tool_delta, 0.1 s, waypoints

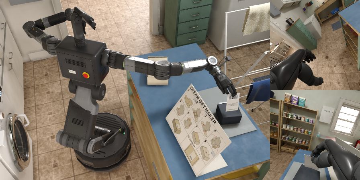R 523 1197 1067, 51 78 -36, 8 -46 -89, 0, tips 15 40 124, 23 52 125, 6 53 124, -10 42 57, -22 42 52. L -414 1261 1843, 10 99 2, -77 9 -63, 70, tips 15 -4 124, 21 -89 125, 4 -90 125, -12 -90 121, -27 -90 108. Base. Camera 1412, -3 73 68, 100 4 0

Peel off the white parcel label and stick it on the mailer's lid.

R501481490500500500500t500504499i499497499m500498499r500500500l500500500 L499500500500500499501t499501500i500500500m500499500r500500500 B500500500
